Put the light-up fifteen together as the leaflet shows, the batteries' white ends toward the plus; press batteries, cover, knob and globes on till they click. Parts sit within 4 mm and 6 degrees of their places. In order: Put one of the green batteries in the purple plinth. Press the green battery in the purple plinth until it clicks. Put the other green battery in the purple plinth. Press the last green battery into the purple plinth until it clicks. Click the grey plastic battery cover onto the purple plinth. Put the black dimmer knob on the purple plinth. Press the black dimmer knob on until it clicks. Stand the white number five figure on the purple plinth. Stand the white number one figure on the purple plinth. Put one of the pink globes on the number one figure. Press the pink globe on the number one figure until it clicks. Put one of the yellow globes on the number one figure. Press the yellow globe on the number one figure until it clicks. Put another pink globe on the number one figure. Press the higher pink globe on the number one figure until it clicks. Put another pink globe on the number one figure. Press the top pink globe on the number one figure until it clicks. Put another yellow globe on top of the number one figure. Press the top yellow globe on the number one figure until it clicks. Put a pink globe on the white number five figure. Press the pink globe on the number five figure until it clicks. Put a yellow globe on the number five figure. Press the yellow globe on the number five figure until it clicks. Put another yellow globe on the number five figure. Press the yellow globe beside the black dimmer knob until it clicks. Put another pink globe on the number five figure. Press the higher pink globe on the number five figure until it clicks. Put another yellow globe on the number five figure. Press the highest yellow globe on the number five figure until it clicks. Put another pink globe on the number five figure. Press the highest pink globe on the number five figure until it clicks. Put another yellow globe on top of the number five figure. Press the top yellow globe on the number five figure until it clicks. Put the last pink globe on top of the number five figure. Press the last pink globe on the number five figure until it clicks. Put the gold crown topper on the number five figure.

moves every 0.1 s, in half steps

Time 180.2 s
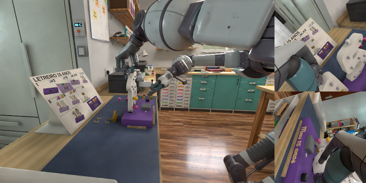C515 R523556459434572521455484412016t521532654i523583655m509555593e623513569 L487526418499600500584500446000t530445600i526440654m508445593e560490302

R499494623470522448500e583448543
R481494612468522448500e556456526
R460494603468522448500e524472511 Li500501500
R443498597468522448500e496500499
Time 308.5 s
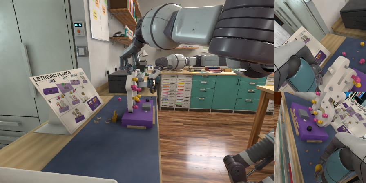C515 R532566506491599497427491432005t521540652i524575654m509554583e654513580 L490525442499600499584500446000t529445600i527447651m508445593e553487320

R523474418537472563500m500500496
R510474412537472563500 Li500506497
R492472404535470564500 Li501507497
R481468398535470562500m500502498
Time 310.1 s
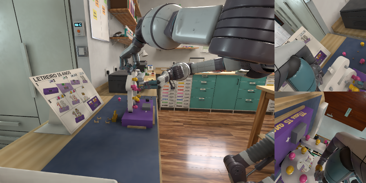C515 R508544450403520513486500401006t521540652i524575654m509556578e622532565 L490525442499600499584500446000t529445600i527448650m508445593e553487321

hold
Li502508496
R502500502
R500500502
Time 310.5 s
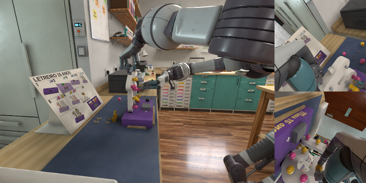C515 R508544450403520513486500401006t521540652i524575654m509556578e622532566 L489526442499600499584500446000t529445600i527448650m508445593e553488321

hold
hold
R502498500500498500500
R496498503500494502500
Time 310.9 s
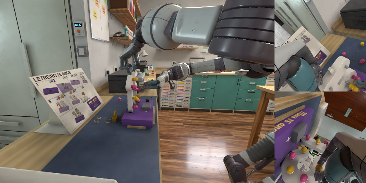C515 R508544450403520512487500401006t521540652i524575654m509556578e623532566 L489526442499600499584500446000t529445600i527448650m508445593e553488320

R491496505500490502500
R486496504
R484498504500496500500
R490500501
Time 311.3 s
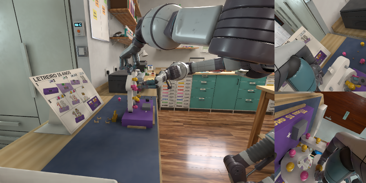C515 R504544451402519508492501400006t521540652i524575654m509556578e623530566 L489526442499600499584500446000t529445600i527448650m508445593e553488320

hold
hold
hold
hold
Rt503514496
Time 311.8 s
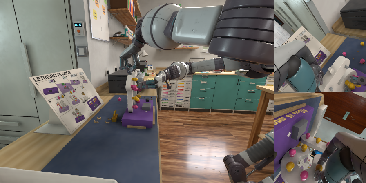C515 R504543451402519508492501400006t521540652i524575654m509556578e623530566 L489526442499600499584500446000t529445600i527448650m508445593e553488321

R502498498
Re496492499
hold
hold
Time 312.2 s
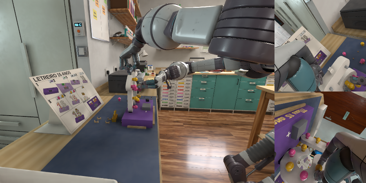C515 R504543451402519508492501400006t522540652i524575654m509556578e622529566 L489526442499600499584500446000t529445600i527448650m508445593e553487321

R502500500
Rt501510497i501491497
Rt500503499i500497499
Rt500499500i500501500
hold
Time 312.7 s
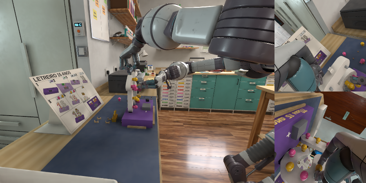C515 R504543451402519508492501400007t522539652i524576654m509556578e622529566 L489526442499600499584500446000t529445600i527448650m508445593e553487321

Rt500499500
Rt500499500i500501500
Rt500498500i499502500
Ri500502500
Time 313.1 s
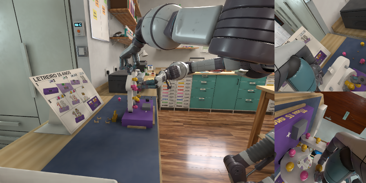C515 R504543451402519508492501400010t522537652i524578654m509556578e622529566 L489526442499600499584500446000t529445600i527448650m508445593e553487320

hold
Ri500502500m500499506
R504500499t500499500i500503500m500497508
R516500498m500499510
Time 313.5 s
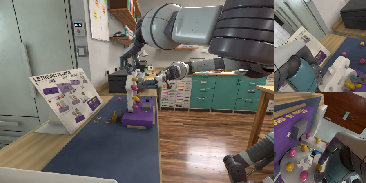C515 R505543451402519508492501400011t522536652i524580654m509555583e623529566 L489526442499600499584500446000t529445600i527448650m508445593e553487320

R527498494m500500504
R534498485t499499501m500500503
R531500475m500500503
R514502472i499500500
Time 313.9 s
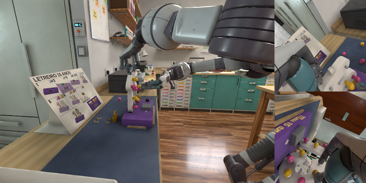C515 R511544448402519508492500400013t521535653i524582654m509554589e624531567 L490526442499600499584500446000t529445600i527448650m508445593e553488320

R492502475m500500503
R482502486m500500503
R479500497
R478498503t501500500
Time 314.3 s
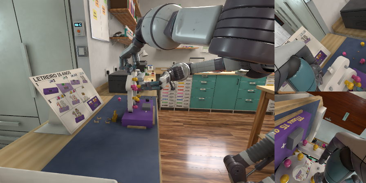C515 R509544444402519508492501400013t521535653i523582655m509554592e620532564 L489525442499600499584501446000t529445600i527447651m508445593e553487321

R472500504
R472502504
R472504504 Li502512494
R475504506 Li502512494
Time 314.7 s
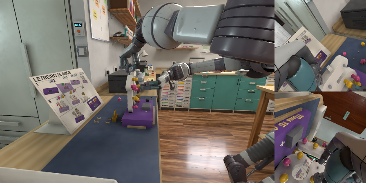C515 R508543444402519510490501400014t522534653i523582655m509554593e619532563 L489525442499600499584501446000t529445600i526441653m508445593e553487321

R478504505 Li502512495
R492506503 Li502512495
R506506501
R520506497t499501500 Li502512494
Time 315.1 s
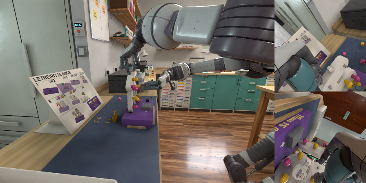C515 R509544444402519510490501400013t521534653i523582655m509554593e619532564 L490525442499600499584501446000t529445600i527445652m508445593e553487320

R526504496 Li502511495
R520500497 Li502509496
hold
R504498499
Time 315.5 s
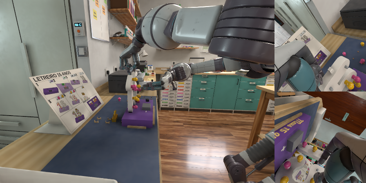C515 R512544444402519508492501400013t521535653i523582655m509554593e621533565 L490525442499600499584500446000t529445600i527448651m508445593e553487320

hold
R503500504498502498500t500499500i500501500
R511504523489506493500e522500511
R523510547478514485500e546504524
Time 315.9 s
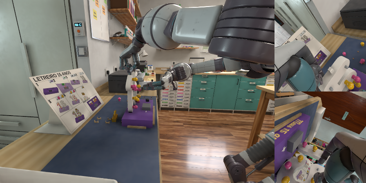C515 R513545446403521509490497401014t521534653i523582655m509554593e623533566 L489525442499600500584500446000t529445600i527448650m508445593e553487321

R537516578462522475500e578510535
R544522599449530467500e601508544 Li502508496
R537524606442534464500
R528524599442534462500 Li502507496
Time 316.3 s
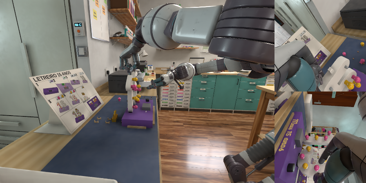C515 R521550465413547516467469411015t521534653i523583655m509554593e642534574 L490525442499600499584501446000t529445600i527448651m508445593e553488320

R517524593442534462500
R510522587442536462500
R503522580442536462500 Li500508496
R496520573442534462500e534474511 Li500510496
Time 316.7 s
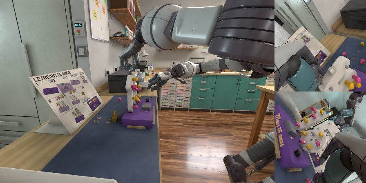C515 R525557484435575508435450442015t521534653i523583655m509554593e656531578 L489526442499600500584501446000t529445600i529448650m508445593e553488320

R482518561440534462500
R469516549440534462500 Li503511494
R455518537442534460500 Li503511494
R443516526442534460500 Li502510495
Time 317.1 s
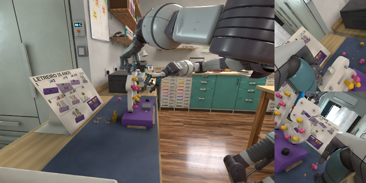C515 R520561494458589484412456484015t521534653i523583655m509554593e656529579 L490525442499600499584501446000t529446600i527448650m508445593e553488320

R432516516442534462500 Li501507497
R422514507444534461500 Li501506497
R406520495446534463500e412538462
R399526486451530467500e409540456
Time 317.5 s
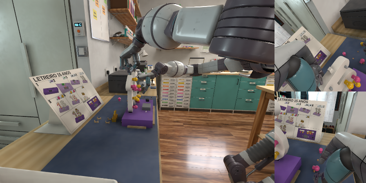C515 R504565495477585453403485521015t521534653i523583655m509554593e641536573 L490525442499600499584500446000t529446600i527447651m508445593e553487321

R429536486469520480500e439534466
R469540494489510493500
R496524499498504500500
hold
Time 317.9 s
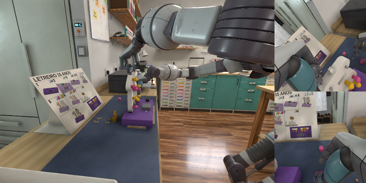C515 R494572492480579442405499531015t521534653i523583655m509554593e633542568 L489526442499600499584500446000t529445600i527448650m508445593e553488321

hold
hold
hold
hold
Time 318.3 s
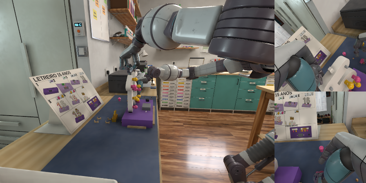C515 R494572492479579442405498532015t521534653i523583655m509554593e633542568 L489526442499600499584500446000t529445600i527448650m508445593e553488320

R501514504
R501530506502498500500
R501536504 Li501508496
R500530502500500500500
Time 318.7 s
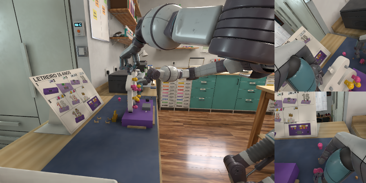C515 R494577493480580443405498531015t521534653i523583655m509554593e634543568 L490526442499600499584500446000t529445600i528448651m508445593e553488320

R500518500 Li501509496
R502506500 Li498511495
Rt499500500 Li497508496
hold
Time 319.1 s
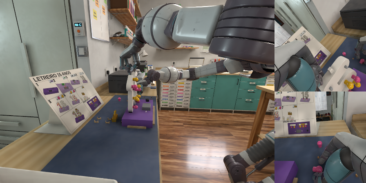C515 R494578493480579443405499531014t522534653i523583655m509554593e634544567 L490525442499600499584500446000t529447600i527445652m508445593e553487321

hold
Rt498498500
Lt501498499i502511494
Li502510495
Rt498500500i500499500 Lt500498500i502509495
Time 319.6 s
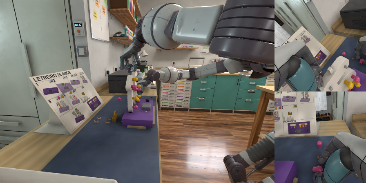C515 R494578493480579443405499531014t522534653i523583655m509554593e634544567 L490525442499600499584500446000t529449601i527446652m508445593e553487320

Rt499503500i500496500 Lt500498500i501508495
Li501507496
Rt499504500i500496500 Lt500499499i498504498
Rt499504500i500496500 Lt500498499i500505498
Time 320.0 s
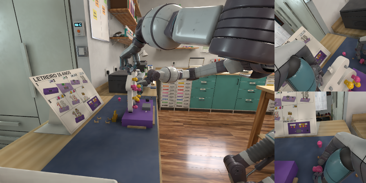C515 R494578493480579443405499531011t522535653i523579655m509554593e634544567 L490525442499600499584500446000t529446600i527446651m508445593e553488321

Rt499505500i500496500
Rt499505500i500496500
Rt499506499i500496500 Li501507497
Rt499507499i500496500
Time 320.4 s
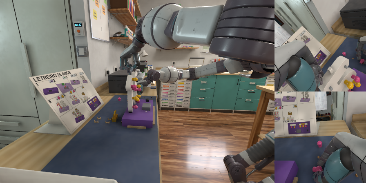C515 R495578493480579443405499531008t522536654i524575655m509554593e634544568 L490525442499600499584500446000t529445600i527446651m508445593e553488320

Rt499505499i500501500 Li501507497
Rt499508498i501495498m500500499
Rt500513496i502489496m500500496
R498504498t500517495i502484495
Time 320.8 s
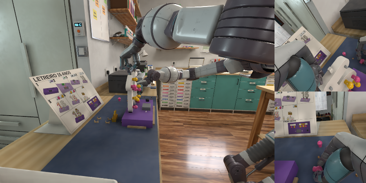C515 R495578493480579443405499531006t523538654i524574654m509554592e634544567 L490525442499600499584500446000t529445600i527446651m508445593e553488320

R498492500t500517495m500500496
R502476502502498502500i502487496m500500496
R523456503516492510500t501514496i502489496m500500496
R547446503533484520500t500509498i501493498m500500496
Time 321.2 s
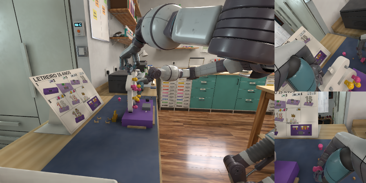C515 R497573494479583448404492527005t522539653i524573654m509554586e635542569 L489526442499600499584500446000t529446600i527447651m508445593e553487320

R567458503551478529500t501507498i501495498m500500496e549458531
R577476501559472534500t501509498i501493498m500500496
R574486496564468535500t501510497i501491497m500500496 Li500506497
R565490491566466535500t501511497i502489497m500500497 Li500506497
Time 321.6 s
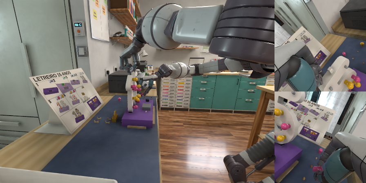C515 R512567495463591482408462496005t522539653i524574654m509554581e647535575 L490525442499600499584500446000t529446600i527447651m508445593e553487320

R557490486566468535500t501513496i502488496m500501497
R550490483564468535500t501514496i502486495
R545490477564468535500t501512497i502488496m500501499 Li500505498
R539492474566468535500t501514496i502487496
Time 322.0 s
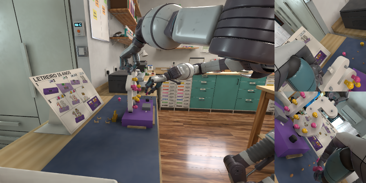C515 R521564493440579514426452454005t522539653i524573654m509556579e655532578 L490525442499600500584500446000t529445600i527446651m508445593e553488320

R532492469566468535500t501515496i502486496e513494504
R527490466566468535500
R521490463564468535500 Li500505497
R516492457564468535500t501513497i502488496
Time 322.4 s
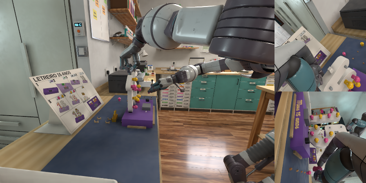C515 R525561486418549529452468418004t522540653i524573655m509556579e657532578 L490525442499600499584500446000t529446600i527446651m508445593e553487320

R510490454566468535500t501515496i502486495
R505486451566468535500 Li500505498
R500484445564468535500 Li500505498
R498486444564466535500e471494494 Li500506498
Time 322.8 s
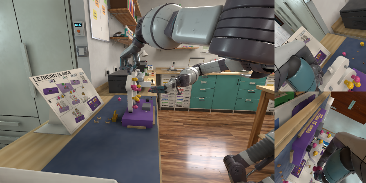C515 R525557474403511522478504403004t522539653i524573655m509556579e653534577 L490525442499600499584500446000t529445600i527446651m508445593e553488320

R492486445566466535500e465486495
R488484441566468535500e454482492
R481482436564468535500e442472490 Li499505497
R475480435566468535500e434460487 Lt501499500i499505497
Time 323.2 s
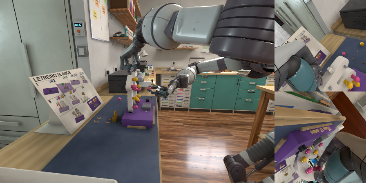C515 R522552460402479496494547412004t522539653i524573655m509556579e644531575 L490525442499600499584500446000t529447600i526443653m508445593e553487320

R466478430566468535500e427462482
R459476427566468535500e420462475 Li499505497
R449478428561470534500e413454470
R445480439553474529500e417444467
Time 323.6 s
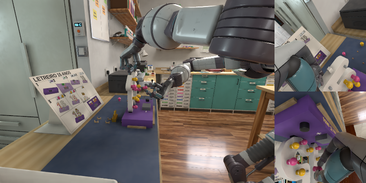C515 R513546443415465461494580441004t522539653i524573655m509556579e627523570 L490525442499600499584500446000t530447600i526443652m508445593e553488321

R451488465533484516500e442460474 Li499504498
R466494489513494504500
R484500500 Li499500500
R494498503500500500500t502513496i502489496 Li499498500
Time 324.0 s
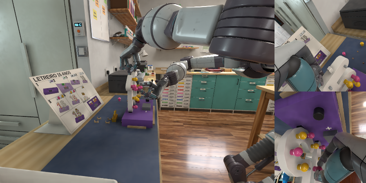C515 R507545440418465454492586449004t522539653i524573655m509556579e619518566 L490525442499600499584500446000t530447600i526443653m508445593e553487320

R500500500t501508498i501493498 Li500498501
Rt501506498i501495498 Lt500499500i500497500
hold
Ri501494498 Li500499500
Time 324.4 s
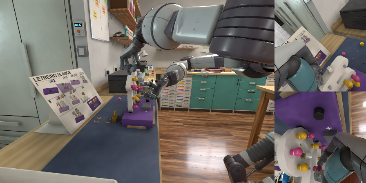C515 R507545439418465454493586449005t522539653i524573654m509556579e619518566 L490525442499600499584500446000t530447600i526441653m508445593e553487320

R500502500 Lt500499499i499498501
hold
Li500499501
hold
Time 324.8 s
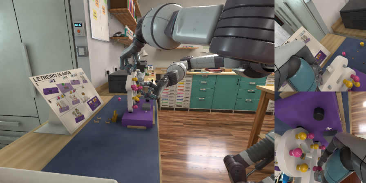C515 R507545439418465454493586449005t523539653i524573654m509556579e618518566 L490525442499600499584500446000t530446600i526440654m508445593e553487320

hold
R496502503501504510500
R492502503503508518500 Li500501500
R491504505503510522500i501493498 Li500502500
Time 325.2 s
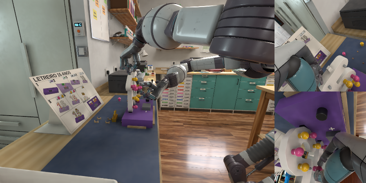C515 R506545440420459456484585451005t523539653i524573654m509556579e619524565 L490525442499600499584500446000t530446600i526440654m508445593e553487320

R491502505501510520500t501509498i501491498 Li500501500
R486502504500508514500t501510498i501490497
R484500502t502512497i502489496
R488500502t501510498i501490497
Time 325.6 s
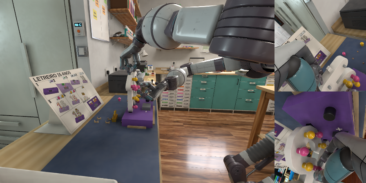C515 R504545441422453459475584452004t523540653i524572654m509556579e620533564 L490525442499600499584500446000t530446600i526440654m508445593e553487320

Rt500506499i501495499
hold
Ri501495498
hold
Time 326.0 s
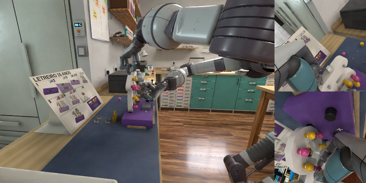C515 R503546441422453459475584452004t522540654i524573654m509556579e620533564 L490525442499600499584500446000t530446600i526439654m508445593e553487320

R496500499
R494500499 Li500502499
Rt502507498i501494498
Rt503509498i501492498 Li500503499
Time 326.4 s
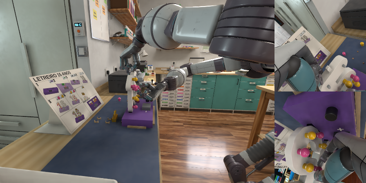C515 R503546441422453459475584452004t522539653i524572654m509556579e619533563 L490525442499600499584500446000t530446600i526439654m508445593e553487320

Rt503510497i501491497 Li500504499
Rt503512497i501490497
Rt502509498i501492498
Rt501503499i501497499
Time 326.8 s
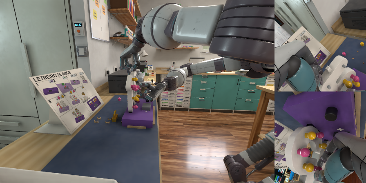C515 R503546441422453459475584452004t522540653i524572654m509556579e619533563 L490525442499600499584500446000t530446600i526440654m508445593e553487320

Rt500499500i500501500
hold
Rt501499500i500501500
Ri500501500 Lt500499500
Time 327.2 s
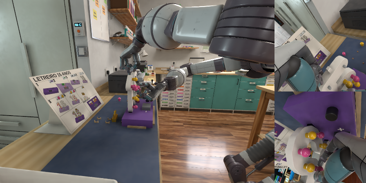C515 R502546441422453459475584452007t522537653i524574654m509556579e619533563 L490525442499600499584500446000t530446600i526441653m508445593e553487320

Rt500497500i499503500
Rt500495500i499507500m500499503
Rt499495500i499507500m500500505 Li500501500
Rt499498500m500499510 Li500499500
